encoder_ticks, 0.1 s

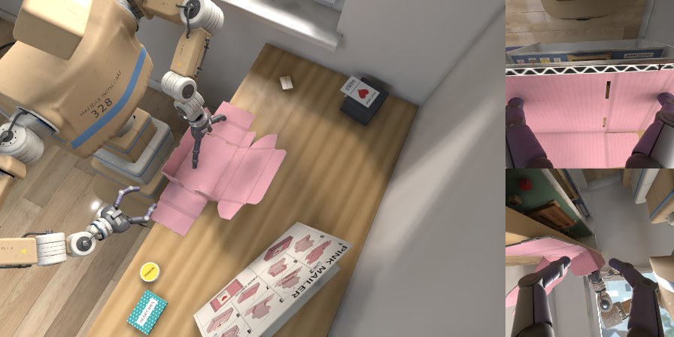R joints 91 87 -110 125 -24 28 -24, 312 -230 41, 18 86 -47, -94 29 16, 59, tips 0 -38 146, 0 38 146. L joints 114 -3 -114 98 -64 6 101, 393 48 -4, 20 -1 -98, 1 100 -1, 126, tips 0 101 126, 0 -102 128. Torso joints 417. Base. Camera 755 -368 1152, -15 32 -93, 89 45 1
3081,3036,793,3472,1777,2367,1772,59,0,-38,146,0,38,146,3346,2010,753,3168,1321,2114,3192,126,0,101,126,0,-102,128,417,0,0,2048

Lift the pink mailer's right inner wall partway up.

2953,3102,689,3462,2018,2441,1752,60,0,-38,146,0,38,147,3338,2005,746,3161,1322,2111,3193,126,0,96,131,0,-94,135,416,0,0,2048
